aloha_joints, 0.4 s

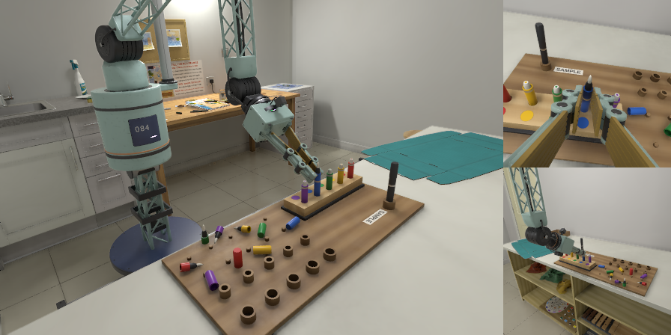R joints -13 57 120 13 -53 0, 925 144 106, 82 0 -57, 0 -100 0, 15. Torso joints 227. Base. Camera 1399 -447 440, -72 58 -39, 64 76 -5
[-0.228, 1.000, 2.102, 0.232, -0.922, -0.006, 0.09, 0.227, 0.000, 0.000, 0.000]

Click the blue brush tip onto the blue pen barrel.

[-0.228, 1.001, 2.102, 0.232, -0.923, -0.006, 0.15, 0.227, 0.000, 0.000, 0.000]
